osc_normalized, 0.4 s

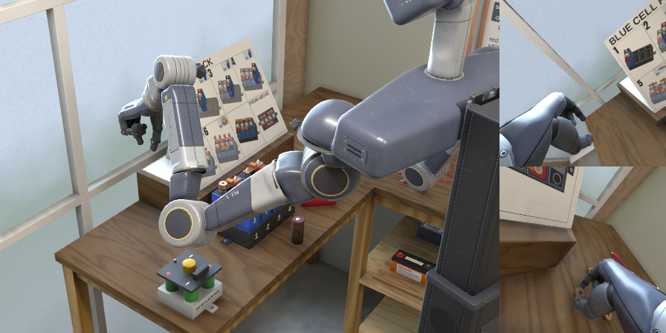R 639 -283 15, 0 0 -100, 83 -56 0, 6, tips 15 32 124, 16 61 126, 7 44 64, -10 41 57, -21 41 52. L 546 333 324, 0 0 -100, -97 -26 0, 14, tips 15 -26 125, 15 -67 125, 6 -44 74, -10 -40 66, -22 -39 59. Base. Camera -666 954 1085, 68 -51 -52, -60 -80 1

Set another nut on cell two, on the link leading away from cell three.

[0.003, -0.003, 0.065, 0.000, 0.000, 0.000, 1.00, 0.000, 0.000, 0.000, 0.000, 0.000, 0.000, 0.000, 0.000, 0.000, -0.004, 0.009, -0.005, 0.000, 0.000, 0.000, 0.000, 0.000, 0.000, 0.000, 0.000, 0.000, 0.71, 0.000, 0.000, 0.000, 0.000, 0.000, 0.000, 0.000, 0.000, 0.000, 0.000, 0.000, 0.000, 0.000, 0.000, 0.000, 0.000, 0.000, 0.000]
